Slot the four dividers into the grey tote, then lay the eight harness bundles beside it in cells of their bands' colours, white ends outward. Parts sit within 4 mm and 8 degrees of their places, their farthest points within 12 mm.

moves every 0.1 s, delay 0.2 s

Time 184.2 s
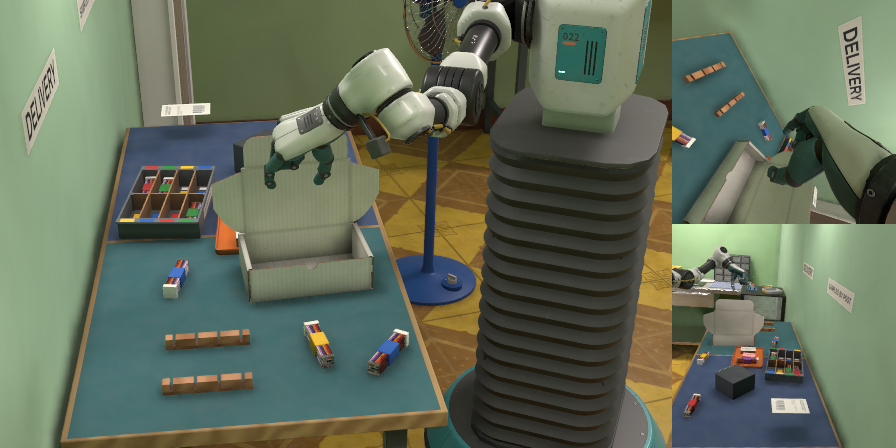C527 R484651589488589544403498478038t515510624i515583625m506544574r490540566l479539560e550634639

R508550493493499499500
R507550494493499499500
R507550494494499499500
R507550494494499499500
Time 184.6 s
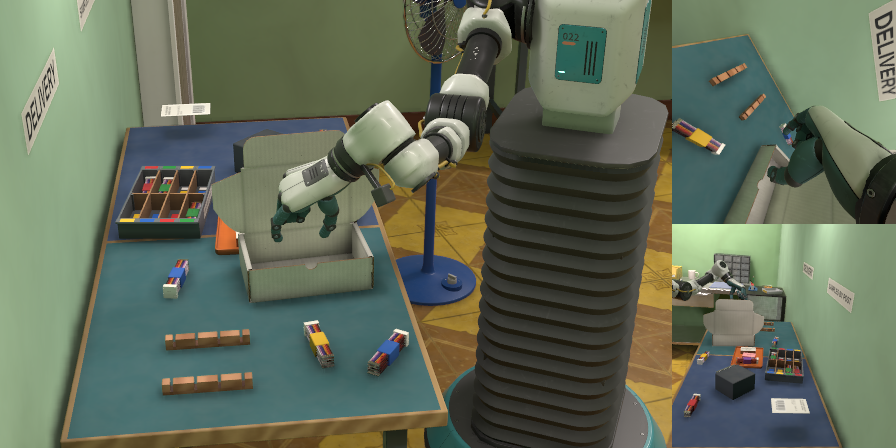C527 R486673585488593536403497477038t515510624i515583625m506544574r490540566l479539560e553647643

R507547494494499499500
R506538496494500499500
R504525497496500499500
R503512499
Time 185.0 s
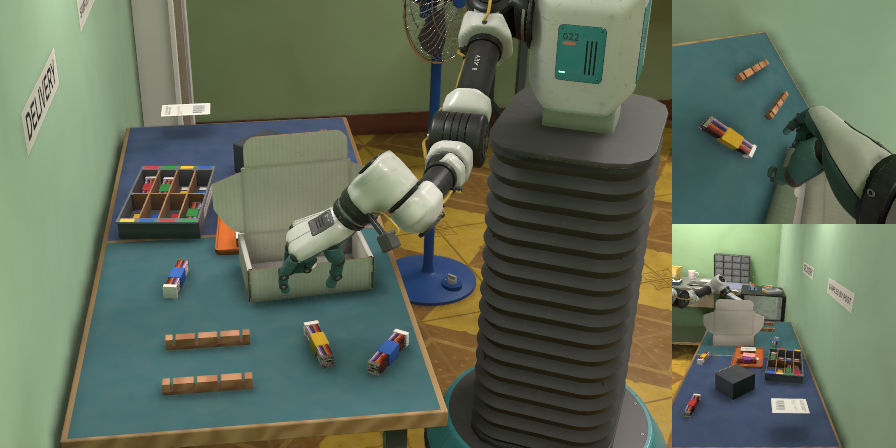C527 R488691583489595529403497476038t515510624i515583625m506544574r490540566l479539560e555656646

hold
hold
hold
hold
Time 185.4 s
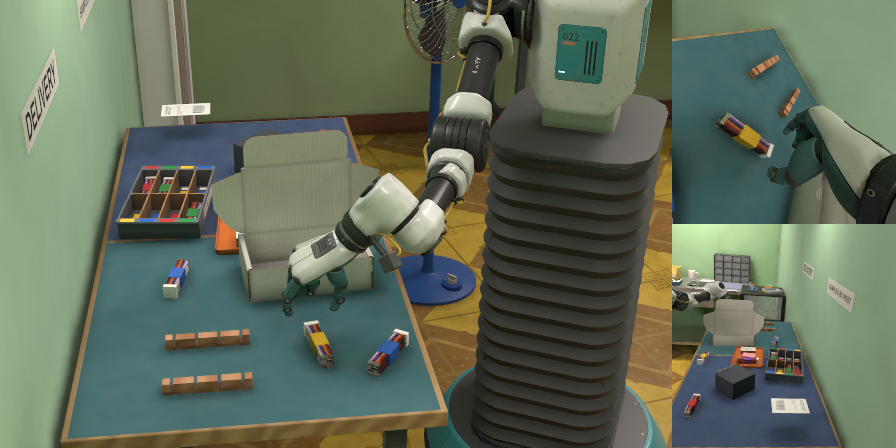C527 R490701581491596525403497476038t515510624i515583625m506544574r490540566l479539560e555658647

R501500501499499500500t500505500i500495500
R501504501
R501508501i500495500
R501509501500499500500t500504500i500495500
R501510501t500504500i500495500
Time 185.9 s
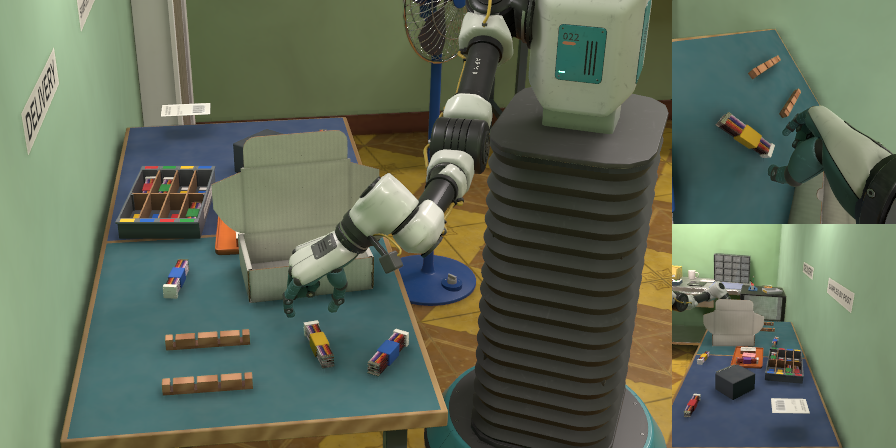C527 R490702581491597524403497475033t515514624i515580625m506544574r490540566l479539560e555659648

R501510501i500495500
R502508501t500504500i500495500
R501505501t500504500i500495500
Rt500504500i500495500
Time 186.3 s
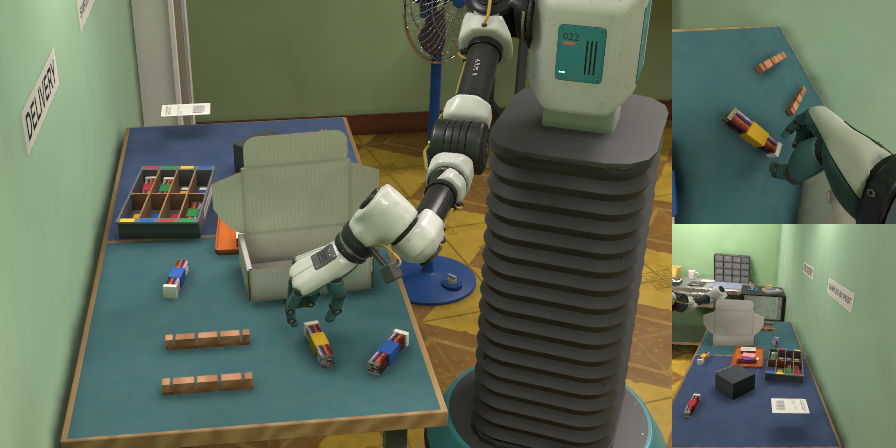C527 R489707581491597524404497474026t515518624i515574625m506544574r490540566l479539560e555659648

Rt500504500i500495500
Rt500504500i500495500
Rt500504500i500494500
R502498501t500504500i500494500
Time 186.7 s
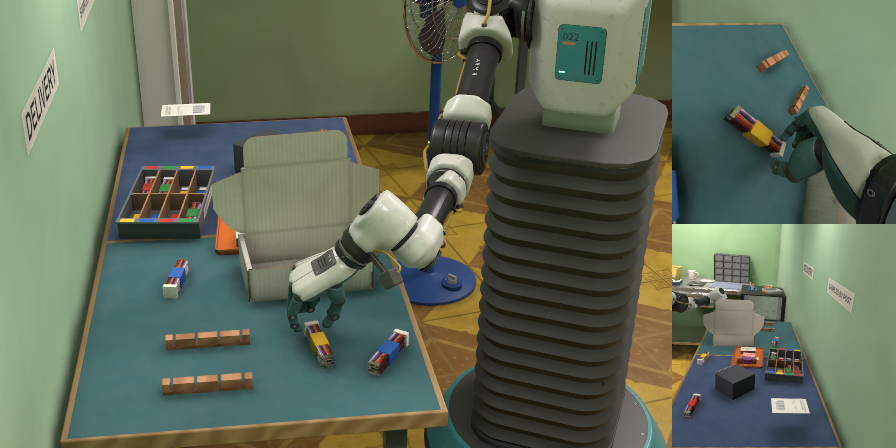C527 R489708581490597524404497474019t515522624i515569626m506544574r490540566l479539560e555659648

Rt500504500i500494500
Rt500504500i500494500
Rt500503499i500495498
Rt501511497i502488496m500500498r500500498l500501498
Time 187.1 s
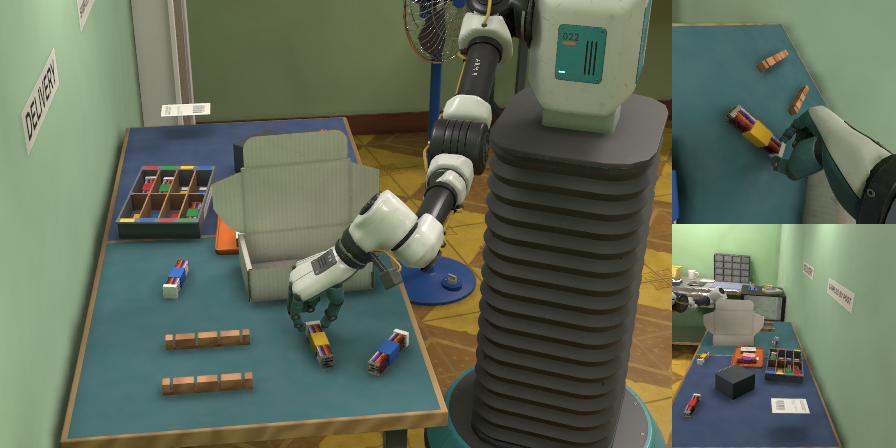C527 R490708581490597524403497474012t515526624i515563626m506544574r490540566l479539560e555659648

Rt502519494i504481492m500500497r500500497l501500497
Rt502522493i504480492l501500497
Rt502522493i503479492m500500497r500500497l501500497
Ri502480492m500500497r500500497
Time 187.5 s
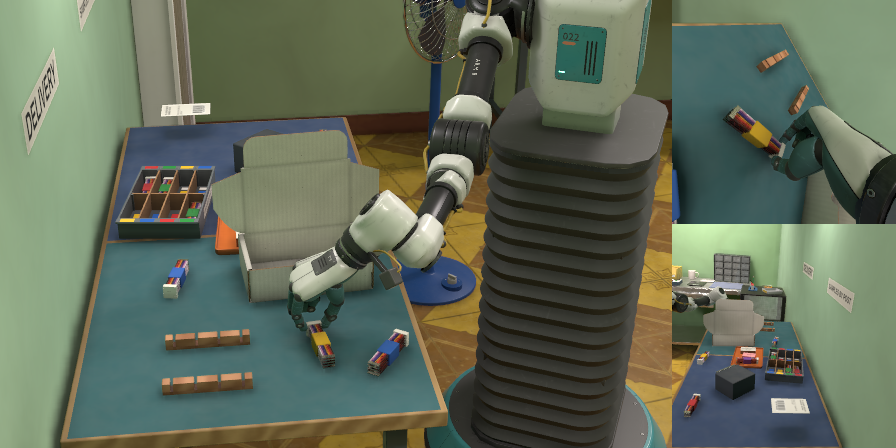C527 R490708581490597524403497474010t515527624i516560625m506544573r490540564l479539558e555659648

Rm500500497l500500498
Rm500500497r500500497l500500498
R501495501
R501490501t503521494m500500497r500501497l500501498
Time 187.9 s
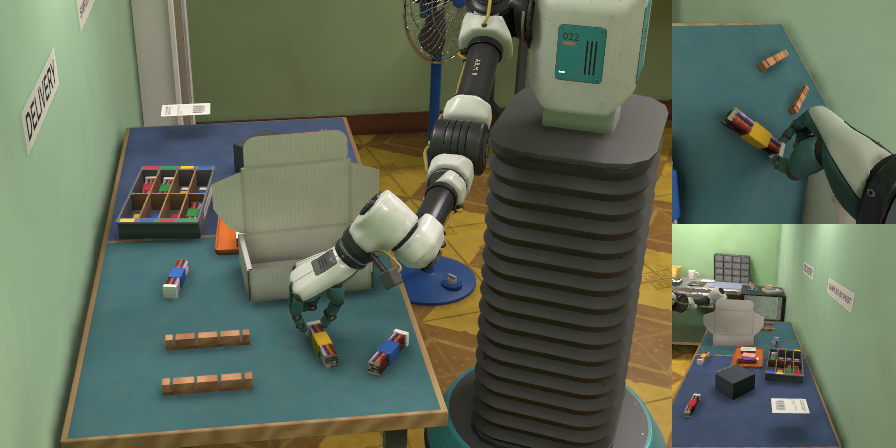C527 R490708581490597524403497474009t515528624i517560625m506544569r490540561l479539555e555659648

R499482504501501500500
R497474509t504521494m500500497l500501498
R493468517503503499500r500501499
R490468526504504497500
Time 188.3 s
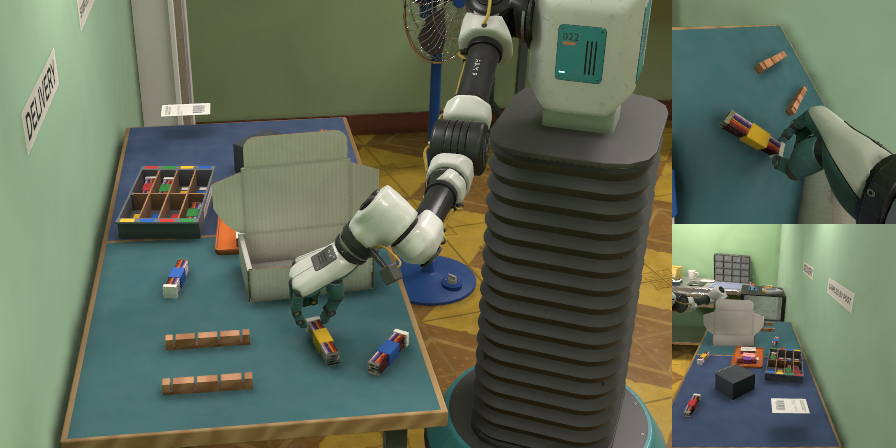C527 R489706582491597524403497474009t514528624i518561626m506544566r490541558l479540553e555659648

R489471527505505497500m500501498r499501499l500501499
R492478522504504498500
R496485513503502499500
R499492506t504521493r500502499
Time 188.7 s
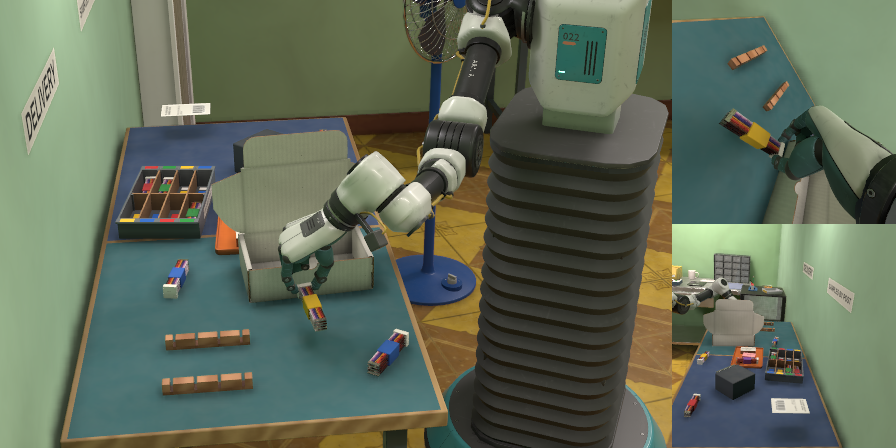C527 R486694590495596529402501479009t515528624i518561626m506544563r490541557l478541551e552661650

hold
hold
hold
R501493501e499494500
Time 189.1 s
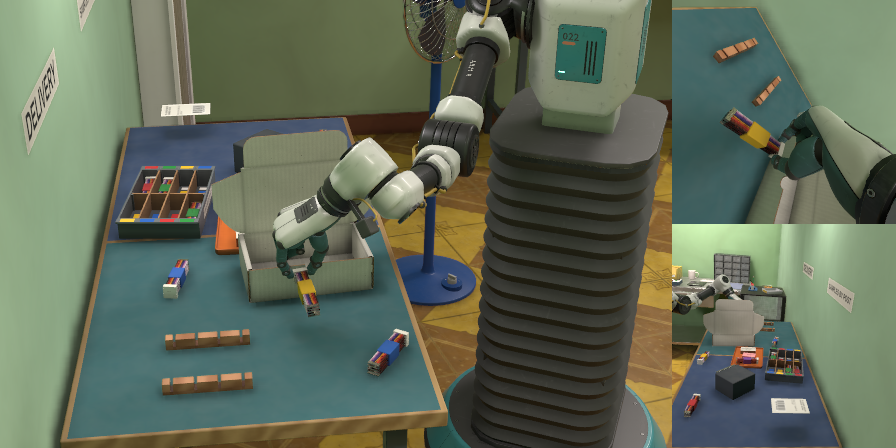C527 R484691594496595531402502481010t516528624i518561626m506545562r490543556l478542551e551661651

R501486501e499485500
R501477501499500500500e499475501
R502472501e500469501
R502468501e499466500
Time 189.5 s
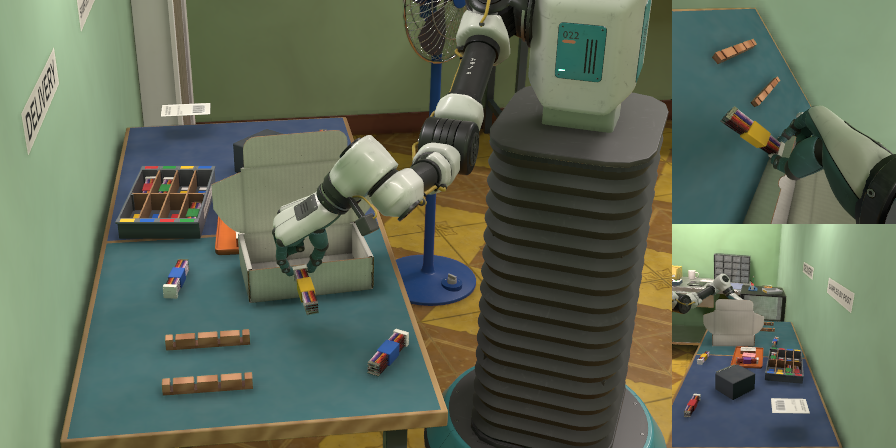C527 R484688594496595531402502481010t516528624i518561626m506545562r490543556l478542551e551659650

R502470501e499467500
R501475500e500469500
R501479500e500472501
R501478501e500473501
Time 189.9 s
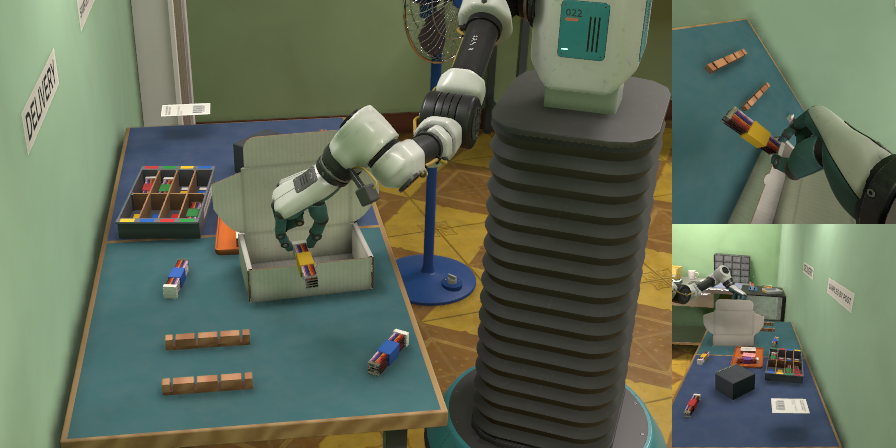C527 R484678594496595531402502481010t516528624i518561626m506545562r490543556l478542551e551646651

R502477501e500472501
R502476501e500471500
R502477501e499471500
R501480501e499472500
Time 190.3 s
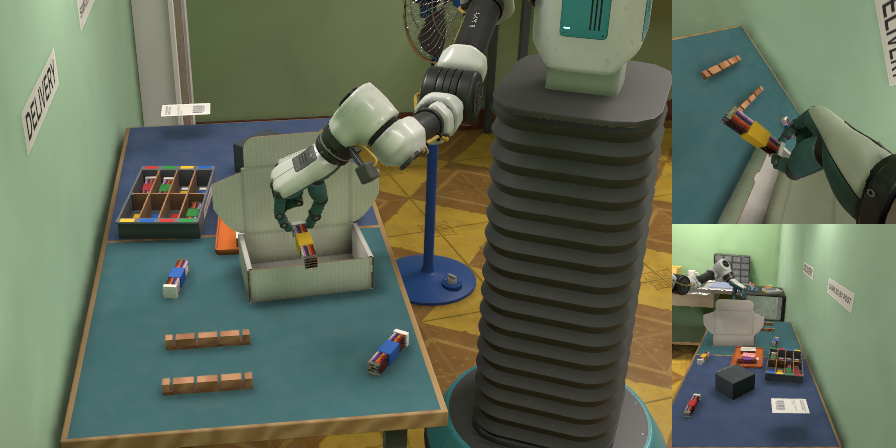C527 R484668594496595531402502481010t516528624i518561626m506545562r490543556l478542551e551635651

R501487501e499478501
Re499489500
hold
hold
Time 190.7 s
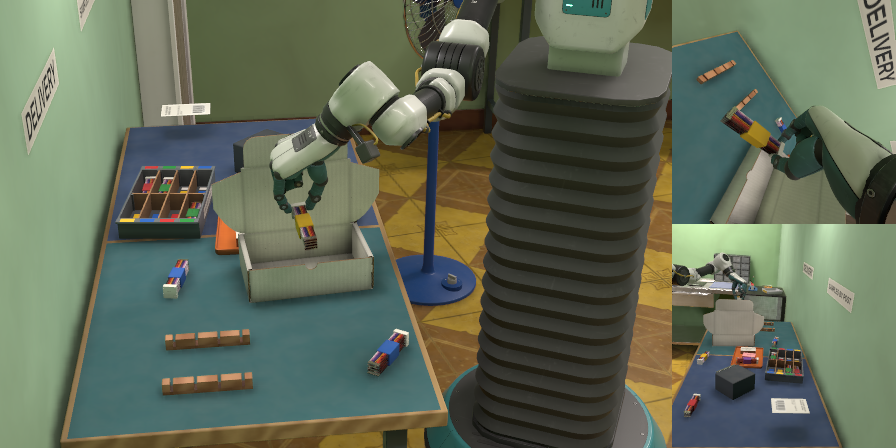C527 R484660594496595531402502481010t516528624i518561626m506545562r490543556l478542551e551625652

R501496500500500500500
hold
hold
R499494506499501501500
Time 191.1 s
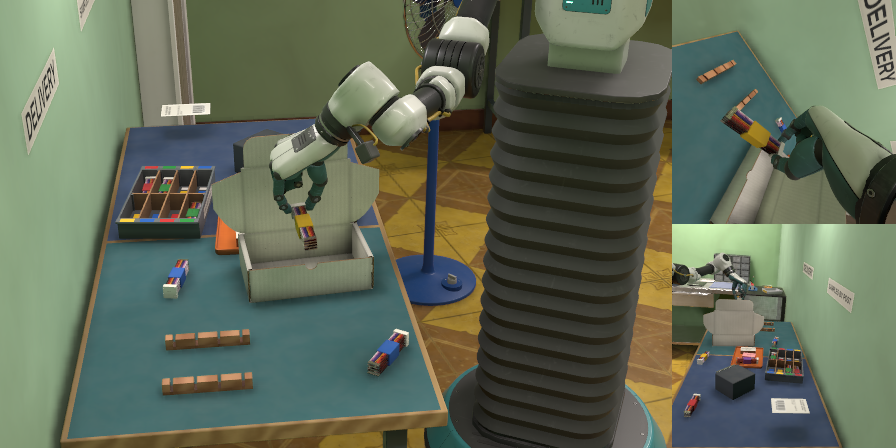C527 R484661594496595531402503481010t516528624i518561626m506545562r490543556l478542551e551625652

R494489512499503503500
R487482524497505505500
R480475534496507507500
R476471542495509509500
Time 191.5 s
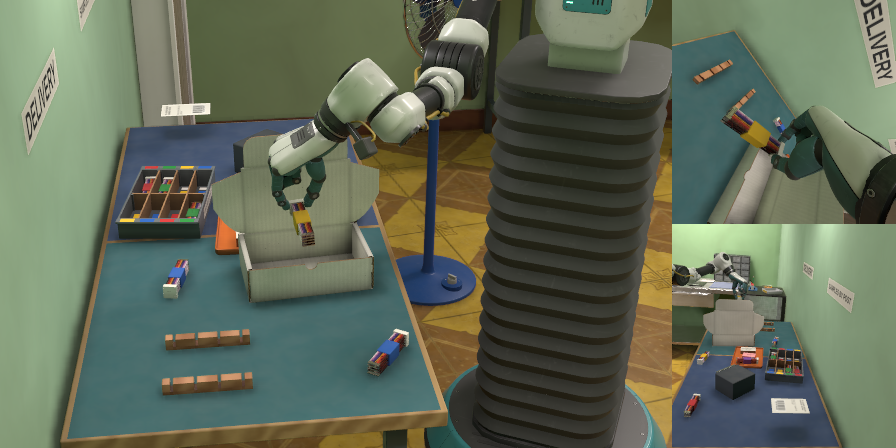C527 R483660595496595530402501482010t516528624i518561626m506545562r490543556l478542551e551626653

R475469544495510510500
R475468544496511510500
R475469543496511510500
R474470544496510510500
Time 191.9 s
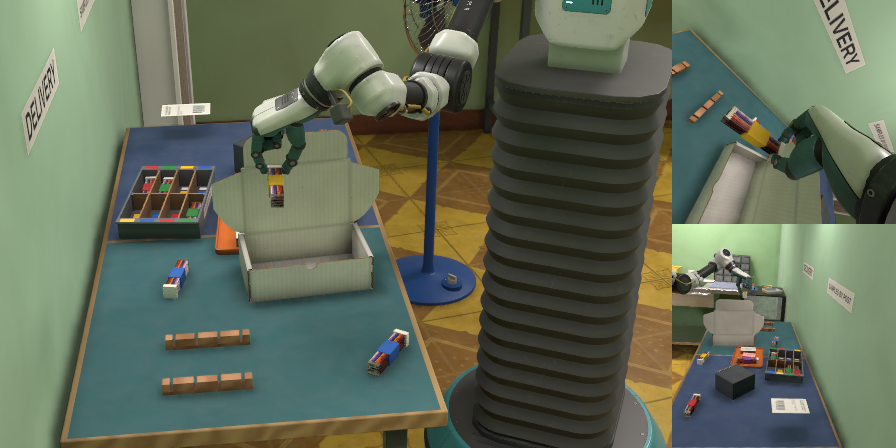C527 R473649610488596525401489494010t517528624i518561626m506545562r490543556l478542551e546635661

R474474546497510511500
R473479548497510511500t504521493
R474485550498510511500
R474491551500509510500
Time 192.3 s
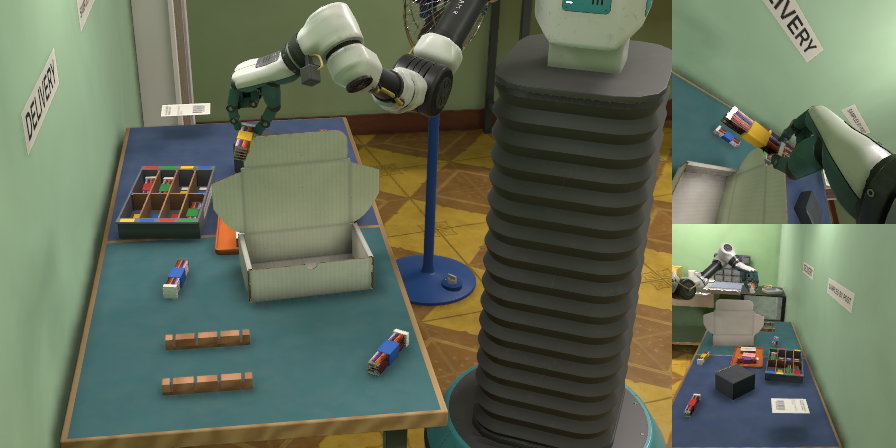C527 R462638628478595522404475509010t517528624i518561626m506545562r490543556l478542551e538639671

R475496550502508508500
R475501550503507506500
R475505551504505504500
R476511551506503502500
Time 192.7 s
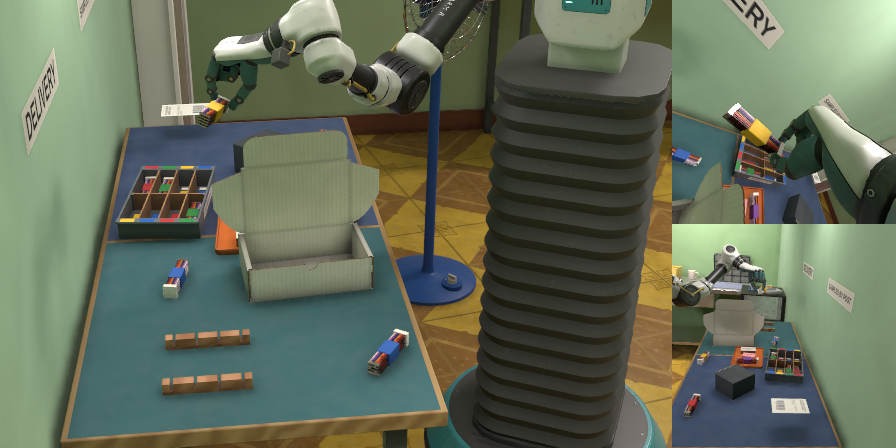C527 R451635648468591524410463521010t518528624i518561626m506545562r490543556l478542551e529642686

R477515550507501500500
R478520548508500498500
R479522547508499496500
R481526545508499493500
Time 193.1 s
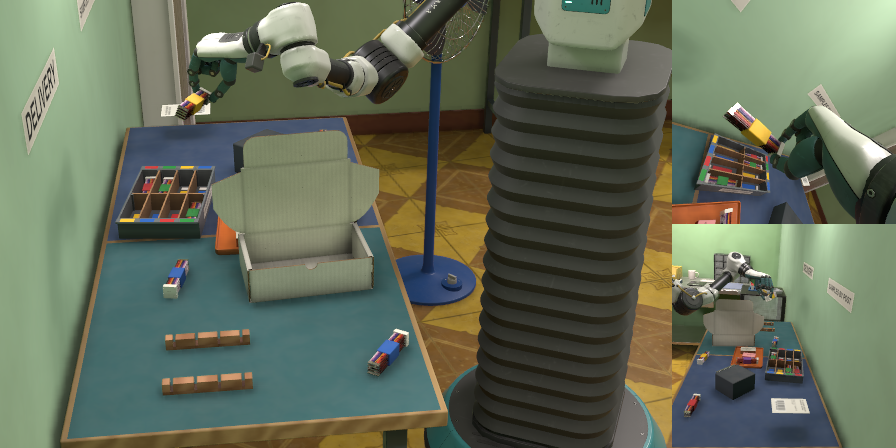C527 R440640669466588532412458522010t518528624i518561626m506545562r490543556l478542551e520643706

R482529544508498491500
R484533542508497490500
R486536541507497489500
R487537539505497488500
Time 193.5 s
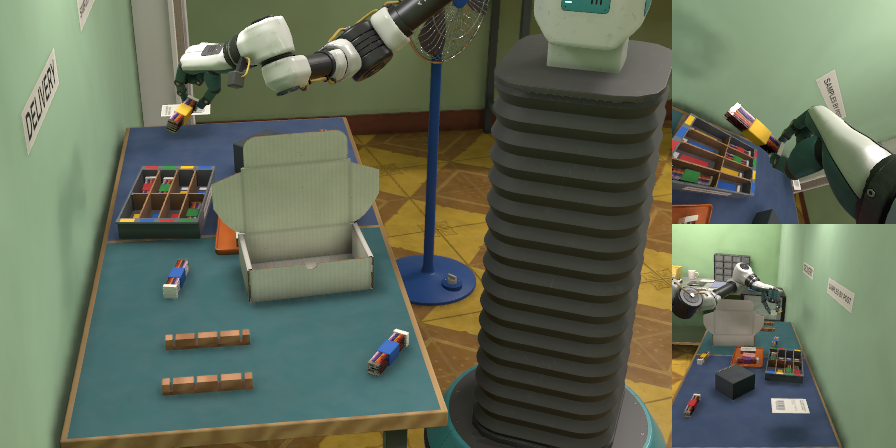C527 R432651687473587542408464516010t518528624i518561626m506545562r490543556l478542551e515638726

R487537539504496488500t501521493
R486538540503496488500
R486538540503496488500
R487537535501496489500
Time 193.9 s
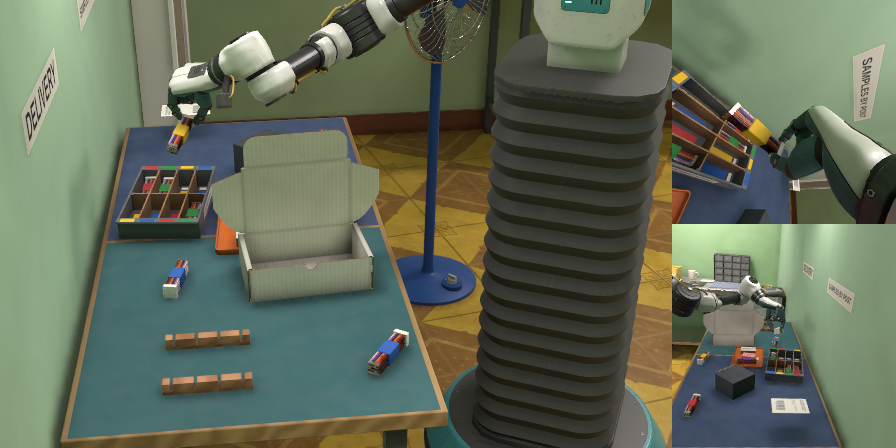C527 R426666704485587548403479509010t518528624i518561626m506545562r490543556l478542551e512631739

R490535529501496491500
R494528519500498495500
R499520509500499498500
R501509502
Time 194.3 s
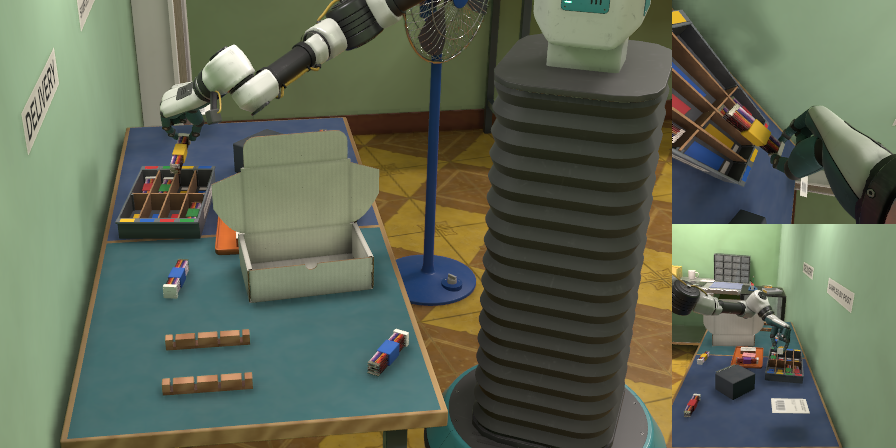C527 R421682719496587550400494504010t518528624i518561626m506545562r490543556l478542551e512629743

R502503500
hold
R501498500500500500500
hold
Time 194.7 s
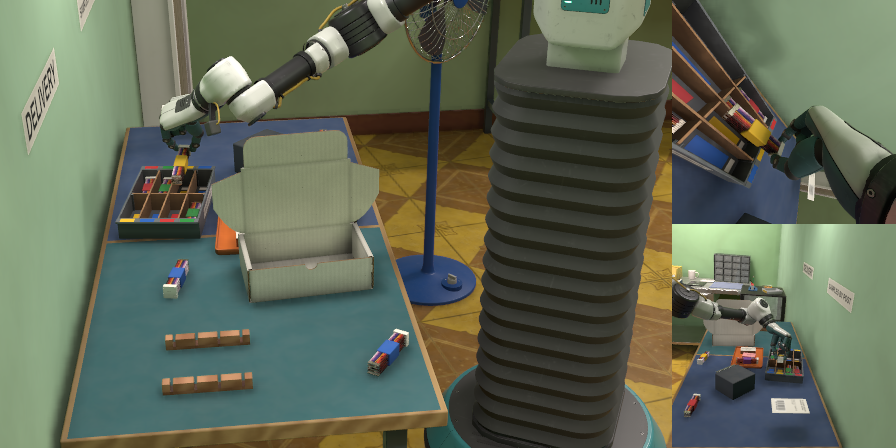C527 R420688721498587550400496503010t518528624i518561626m506545562r490543556l478542551e513632741

hold
R500504499503498499500
R499511499505496499500
R500517498504496499500
